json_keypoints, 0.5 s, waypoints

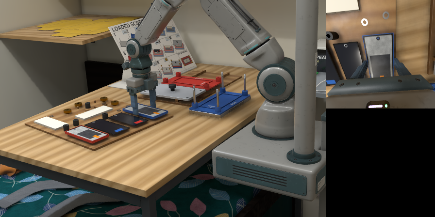R 571 16 871, 0 -1 -100, -14 -99 1, 76. Base. Camera -539 1342 1461, 58 -75 -33, -80 -59 -7
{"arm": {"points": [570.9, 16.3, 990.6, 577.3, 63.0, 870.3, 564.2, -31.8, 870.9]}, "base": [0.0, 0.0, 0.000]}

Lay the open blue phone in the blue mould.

{"arm": {"points": [578.8, -35.4, 1027.9, 574.4, 7.2, 908.0, 583.7, -77.7, 907.9]}, "base": [0.2, 0.0, 0.000]}
